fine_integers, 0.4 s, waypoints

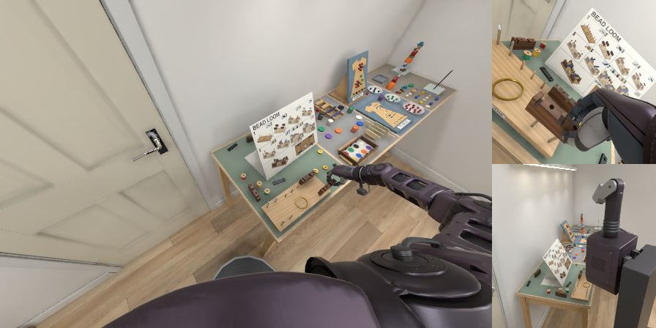R 417 -438 109, 1 5 -100, 86 51 3, 13, tips 12 24 104, 20 50 105, 5 49 105, -9 36 47, -18 35 43. Base. Head -8 55. Camera 122 -14 749, 57 -8 -82, -14 -99 0
41661,-43801,10935,-15416,-27191,-696,1296,1214,2367,10434,2028,4978,10528,477,4868,10472,-881,3568,4702,-1840,3493,4252,0,0,0,-1405,9594

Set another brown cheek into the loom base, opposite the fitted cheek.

41614,-43766,9795,-15415,-27187,-691,15,1237,4270,9830,1928,4279,10322,442,3909,10018,-899,3591,4697,-1809,3495,4247,-1,-1,0,-1432,9576
